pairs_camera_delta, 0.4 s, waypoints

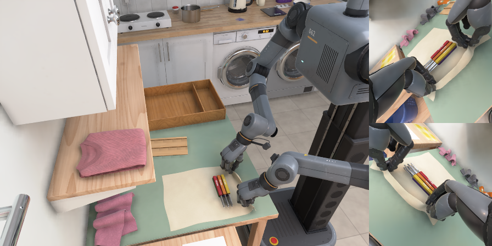R 201 192 1078, 12 75 65, -92 33 -22, 0, tips 17 44 120, 24 58 124, 6 56 123, -14 42 56. L 233 289 958, 11 75 65, 99 -8 -9, 0, tips 17 -38 124, 24 -51 125, 6 -49 125, -14 -42 56. Base. Camera 1699, -5 -77 -64

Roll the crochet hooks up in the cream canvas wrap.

R: position x=-7 y=-6 z=-6 rotation rx=+0.9 ry=+3.1 rz=-3.7 thumb thumb_x=+2 thumb_y=+16 thumb_z=-7 index index_x=-1 index_y=-13 index_z=-5 middle middle_x=+0 middle_y=-8 middle_z=-4 ring ring_x=+0 ring_y=+0 ring_z=+0 | L: position x=-7 y=-5 z=-5 rotation rx=+0.9 ry=+3.1 rz=-3.8 grip=+1 thumb thumb_x=+4 thumb_y=-27 thumb_z=-12 index index_x=-1 index_y=+16 index_z=-7 middle middle_x=+0 middle_y=+12 middle_z=-7 ring ring_x=+0 ring_y=+0 ring_z=+1 | base forward=+0 left=+0 turn_left=+0.0
